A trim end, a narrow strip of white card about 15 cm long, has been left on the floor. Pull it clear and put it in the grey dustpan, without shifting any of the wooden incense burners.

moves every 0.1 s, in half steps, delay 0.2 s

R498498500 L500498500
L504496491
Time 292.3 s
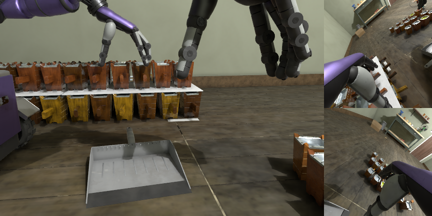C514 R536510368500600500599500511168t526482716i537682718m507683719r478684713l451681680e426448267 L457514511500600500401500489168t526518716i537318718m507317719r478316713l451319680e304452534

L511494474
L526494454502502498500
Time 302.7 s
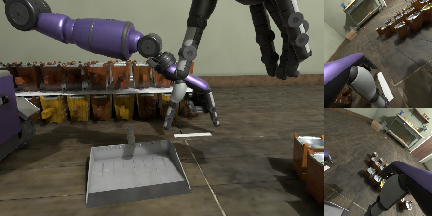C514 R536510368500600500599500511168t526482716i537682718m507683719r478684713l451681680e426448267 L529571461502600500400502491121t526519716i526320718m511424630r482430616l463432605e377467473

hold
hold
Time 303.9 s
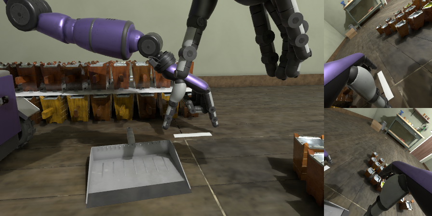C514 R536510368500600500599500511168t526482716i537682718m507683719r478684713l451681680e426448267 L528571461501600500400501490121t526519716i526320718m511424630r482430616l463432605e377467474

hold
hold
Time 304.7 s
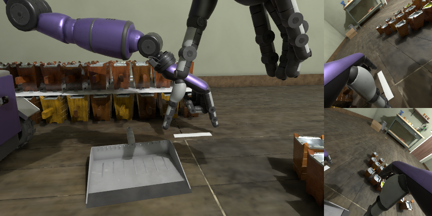C514 R536510368500600500599500511168t526482716i537682718m507683719r478684713l451681680e426448267 L528571461501600500400501490121t526519716i526320718m511424630r482430616l463432605e377467474

hold
hold
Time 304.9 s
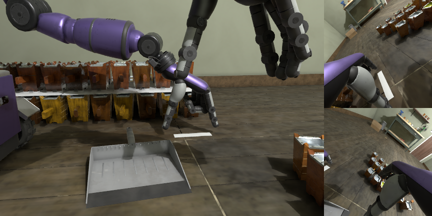C514 R536510368500600500599500511168t526482716i537682718m507683719r478684713l451681680e426448267 L528571461501600500400501490121t526519716i526320718m511424630r482430616l463432605e377467474

hold
hold
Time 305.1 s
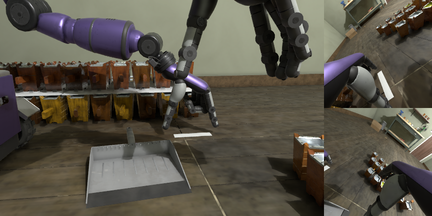C514 R536510368500600500599500511168t526482716i537682718m507683719r478684713l451681680e426448267 L528571461501600500400501490121t526519716i526320718m511424630r482430616l463432605e377467474

hold
hold
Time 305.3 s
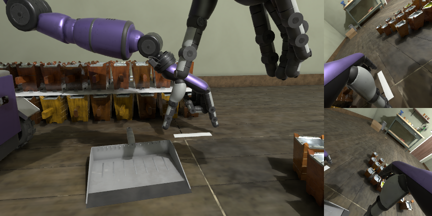C514 R536510368500600500599500511168t526482716i537682718m507683719r478684713l451681680e426448267 L528571461501600500400501490121t526519716i526320718m511424630r482430616l463432605e377467474

hold
hold
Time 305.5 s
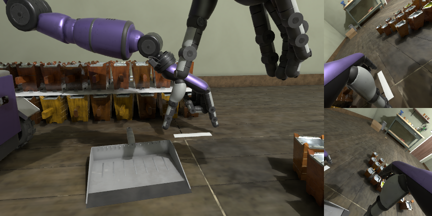C514 R536510368500600500599500511168t526482716i537682718m507683719r478684713l451681680e426448267 L528571461501600500400501490121t526519716i526320718m511424630r482430616l463432605e377467474

L501510496500496500500
L504522493500494500500
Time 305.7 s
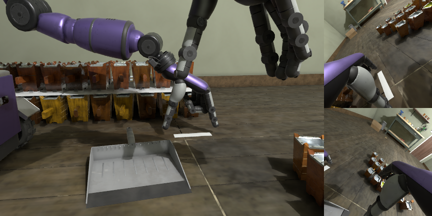C514 R536510368500600500599500511168t526482716i537682718m507683719r478684713l451681680e426448267 L528571461501600500400501490121t526519716i526320718m511424630r482430616l463432605e377467474

L502526490
L499520496
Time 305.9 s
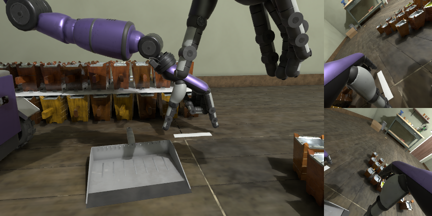C514 R536510368500600500599500511168t526482716i537682718m507683719r478684713l451681680e426448267 L529573461500600500401500489121t526519716i526320718m511424630r482430616l463432605e377467473

L498514498
L500510500
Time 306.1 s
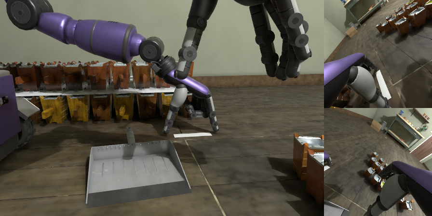C514 R536510368500600500599500511168t526482716i537682718m507683719r478684713l451681680e426448267 L529576460500600500401500488121t526519716i526320718m511424630r482430616l463432605e379466472

hold
hold
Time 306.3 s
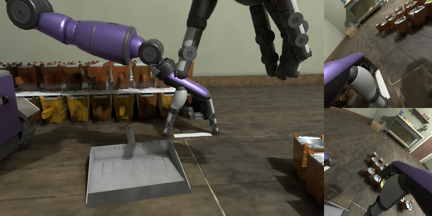C514 R536510368500600500599500511168t526482716i537682718m507683719r478684713l451681680e426448267 L529578460500600500401500488121t526519716i526320718m511424630r482430616l463432605e380466471

L498500500
Li500496499
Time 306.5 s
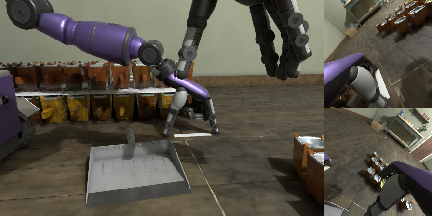C514 R536510368500600500599500511168t526482716i537682718m507683719r478684713l451681680e426448267 L529578460500600500401500488121t526519716i526320718m511424630r482430616l463432605e380466471

Lt500496501i500504501
Lt500495501
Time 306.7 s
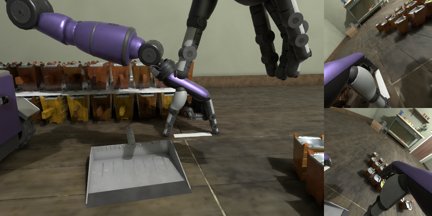C514 R536510368500600500599500511168t526482716i537682718m507683719r478684713l451681680e426448267 L529578460500600500401500488121t526519716i526320718m511424630r482430616l463432605e380466471

Lt500490502
Lt500490501i500508501
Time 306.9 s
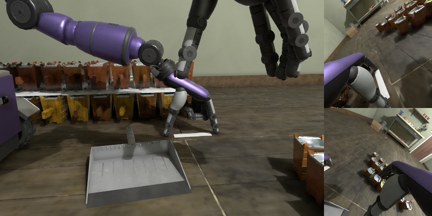C514 R536510368500600500599500511168t526482716i537682718m507683719r478684713l451681680e426448267 L529578460500600500401500488120t526518716i526320718m511424630r482430616l463432605e380466471

Lt500492501
Lt500493500i500507500
